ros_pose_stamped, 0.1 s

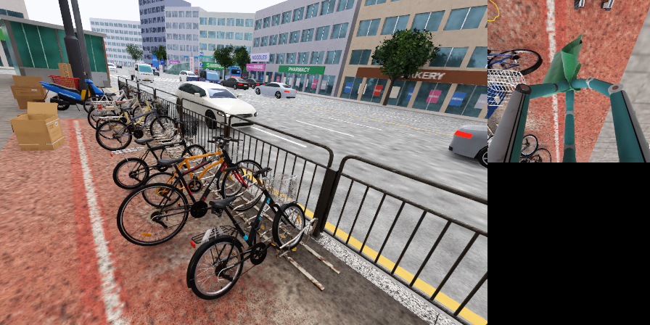R 403 -251 1353, 22 0 -98, 45 89 10, 3, tips 0 -3 199, 8 6 199, -8 7 200. Base. Camera 2263 -531 1707, 70 -60 -39, -62 -78 9
pose: {position: {x: 0.4030, y: -0.2505, z: 1.3531}, orientation: {x: 0.236, y: 0.966, z: 0.026, w: 0.107}}
gripper: {position: 0.0031}
thumb: {thumb_x: 0.0000, thumb_y: -0.0033, thumb_z: 0.1995}
index: {index_x: 0.0083, index_y: 0.0062, index_z: 0.1995}
middle: {middle_x: -0.0077, middle_y: 0.0068, middle_z: 0.1997}
base: {forward: 0.0000, left: 0.0000, turn_left: 0.000}

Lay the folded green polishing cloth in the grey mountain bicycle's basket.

pose: {position: {x: 0.4029, y: -0.2496, z: 1.3534}, orientation: {x: 0.235, y: 0.966, z: 0.025, w: 0.107}}
gripper: {position: 0.0116}
thumb: {thumb_x: 0.0000, thumb_y: 0.0126, thumb_z: 0.1931}
index: {index_x: -0.0104, index_y: -0.0054, index_z: 0.1909}
middle: {middle_x: 0.0105, middle_y: -0.0064, middle_z: 0.1910}
base: {forward: 0.0674, left: -0.0002, turn_left: -0.001}
